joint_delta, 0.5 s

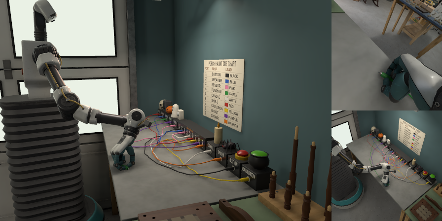R joints 14 44 59 11 -101 146, 271 -682 -5, 7 -24 -97, -95 -30 0, 0, tips 18 35 105, 19 56 107, 7 44 67, -10 40 58, -21 40 53. Torso joints 327. Base. Camera 22 -1608 419, 41 89 -19, 91 -42 -2

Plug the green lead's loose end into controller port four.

R477528558536459510500t501504498i501495498m500501496r499501498l500502498 B500500500
